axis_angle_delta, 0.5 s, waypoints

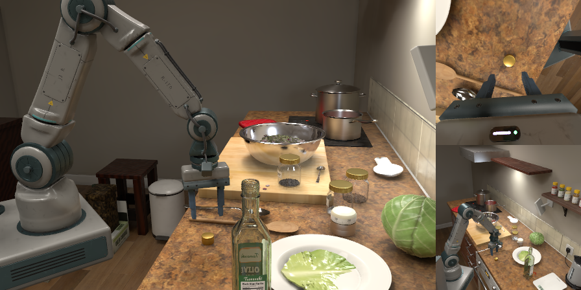R 380 -235 72, 1 0 -100, -92 39 -1, 56. Camera -94 -1023 515, 52 80 -28, 83 -55 -3

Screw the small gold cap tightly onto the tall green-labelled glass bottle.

position: -0.7 -0.1 -0.6; rotation: -0.05 0.08 1.00 5.5
